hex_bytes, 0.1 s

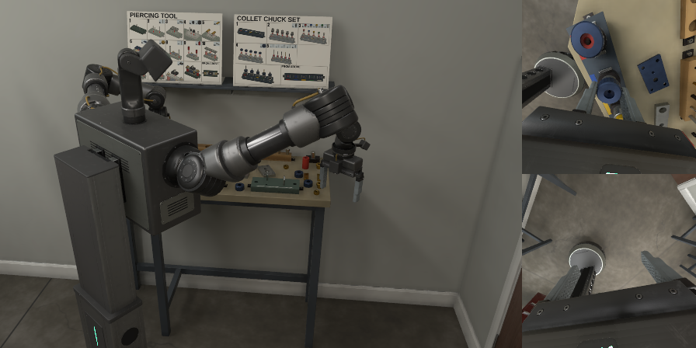R 248 716 1269, 0 100 0, 73 0 -68, 110. L -417 920 1883, 0 100 0, 62 0 79, 40. Base. Camera 1032, 1 46 89, 100 -1 0

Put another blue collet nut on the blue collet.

8008008008008008000007FF7FC801800800AB2FEE800800800
